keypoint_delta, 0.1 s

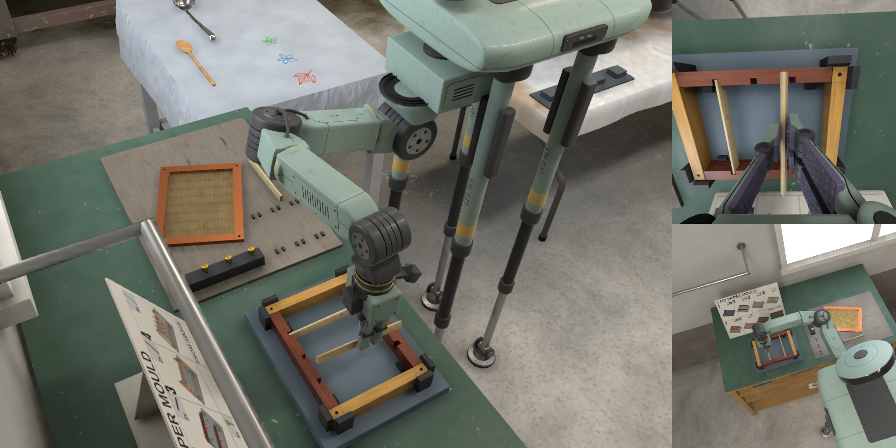R 89 886 635, 0 100 2, 47 1 -88, 7. Base. Camera 990, 3 70 71, 100 -4 0

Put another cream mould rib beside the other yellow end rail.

R502511489504500489499499502 B500500500
